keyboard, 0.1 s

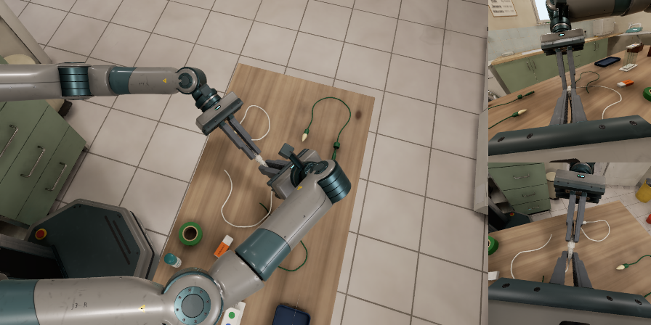R 58 846 335, -42 80 44, 73 1 68, 15. L 22 837 373, 65 29 -70, -73 0 -68, 9. Camera 1742, 0 92 38, 100 0 0

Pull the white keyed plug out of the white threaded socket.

R> x15 L> a1 r1 w1 x9
